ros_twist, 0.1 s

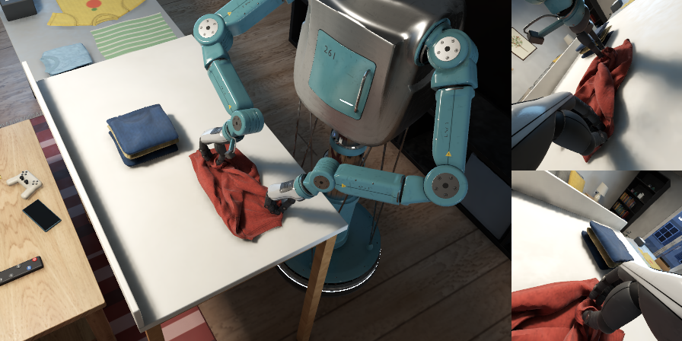R 430 -170 40, 1 0 -100, 29 -96 0, 21, tips 15 29 124, 21 65 126, 4 65 126. L 395 80 15, 0 -1 -100, -63 78 0, 0, tips 17 -43 122, 22 -56 125, 5 -50 122. Base. Camera 1027 643 1171, -45 -47 -76, -75 66 3

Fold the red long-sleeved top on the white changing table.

right_twist: {linear: {x: 0.006, y: 0.002, z: 0.056}, angular: {x: 0.00, y: 0.00, z: 0.13}}
right_gripper: {position: 0.022}
right_thumb: {thumb_x: 0.000, thumb_y: 0.000, thumb_z: 0.000}
right_index: {index_x: 0.000, index_y: 0.000, index_z: 0.000}
right_middle: {middle_x: 0.000, middle_y: 0.000, middle_z: 0.000}
left_twist: {linear: {x: 0.000, y: 0.000, z: 0.000}, angular: {x: 0.00, y: 0.00, z: 0.00}}
left_gripper: {position: 0.000}
left_thumb: {thumb_x: 0.000, thumb_y: 0.000, thumb_z: 0.000}
left_index: {index_x: 0.000, index_y: 0.000, index_z: 0.000}
left_middle: {middle_x: 0.000, middle_y: 0.000, middle_z: 0.000}
cmd_vel: {linear: {x: 0.000, y: 0.000}, angular: {z: 0.00}}
